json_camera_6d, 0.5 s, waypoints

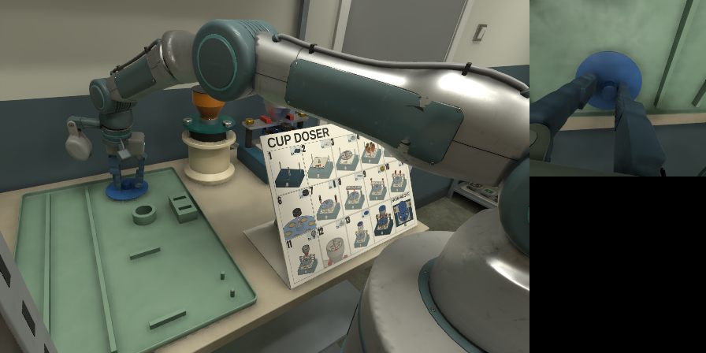R -385 19 805, -20 81 55, -94 -1 -33, 33. Base. Camera 483, 8 -86 -50
{"arm": {"position": [-0.385, 0.019, 0.805], "rotation": [0.258, 0.587, -0.767, -0.945, -0.012, -0.327], "gripper": 0.033}, "base": [0.000, 0.000, 0.000]}

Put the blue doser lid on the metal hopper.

{"arm": {"position": [-0.384, 0.019, 0.805], "rotation": [0.258, 0.588, -0.767, -0.945, -0.012, -0.327], "gripper": 0.000}, "base": [0.000, 0.000, 0.000]}
